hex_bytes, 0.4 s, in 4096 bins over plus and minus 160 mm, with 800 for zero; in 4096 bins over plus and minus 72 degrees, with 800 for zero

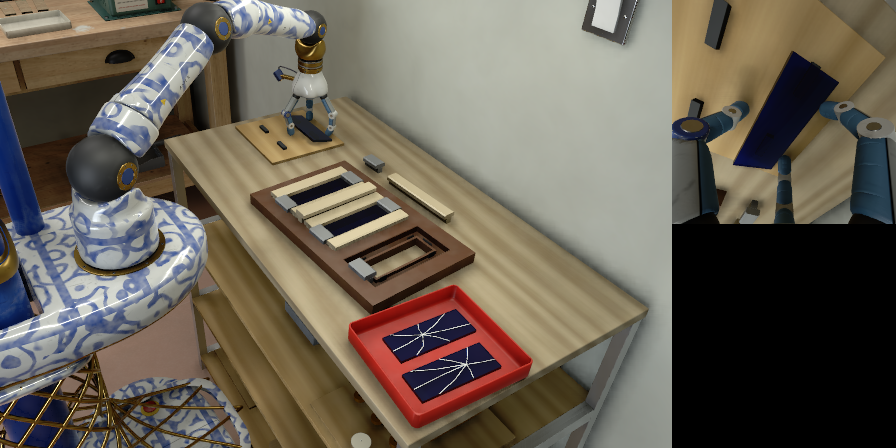R -44 728 1403, -1 100 0, 84 1 53, 89, tips 0 -52 147, 45 27 146, -46 27 147. Base. Camera 1592, 2 59 80, 100 -3 0

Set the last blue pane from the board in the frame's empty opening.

7F783580680080080061C8008008008008008007FF7F4801800800800
